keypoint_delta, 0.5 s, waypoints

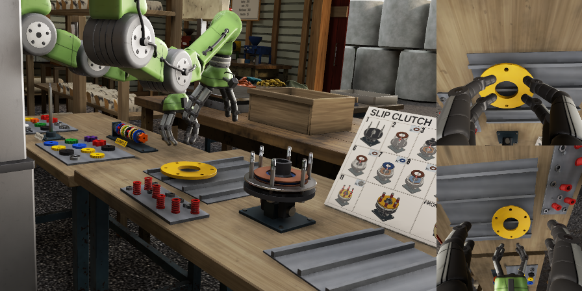R -9 224 1372, -10 98 15, -82 0 -58, 126, tips 19 -73 147, 18 74 147, -18 74 147, -18 -74 147. L -103 331 1506, 12 98 -16, 82 -1 57, 45, tips 18 31 147, 18 -30 147, -18 -30 147, -18 30 146. Base. Camera 1250, 1 22 98, 100 -6 0

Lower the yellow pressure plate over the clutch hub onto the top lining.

R511502495498501501498499501t500501500i500499500m500499500r500500500 L510500495501501505494500500t500500500i500501500m500500500r500501500 B495509510
